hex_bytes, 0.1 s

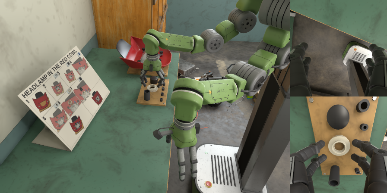R 26 690 1011, 0 100 0, 99 0 -16, 57, tips 18 -36 146, 18 37 147, -18 36 146, -18 -37 146. L 103 605 462, 0 100 0, -20 0 98, 126, tips 18 74 147, 18 -74 147, -18 -74 147, -18 74 147. Base. Camera 730, -1 61 79, 100 2 0

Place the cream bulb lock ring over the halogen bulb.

7F78098598008008008BE800800800800800800800800800800800800800800800800800800000800800800800800800800800800800800800800800800
